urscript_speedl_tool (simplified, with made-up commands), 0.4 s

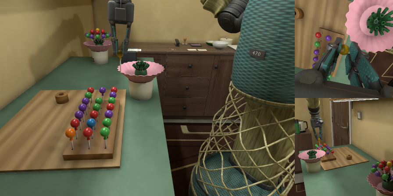R -93 152 664, -7 100 -3, 100 8 5, 19. Camera 380, 1 46 89, 100 -2 0

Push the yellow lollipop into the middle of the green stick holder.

speedl(in_tool([0.145, 0.132, -0.108, -0.04, 0.04, 0.00]), a=5)
rq_move(225)
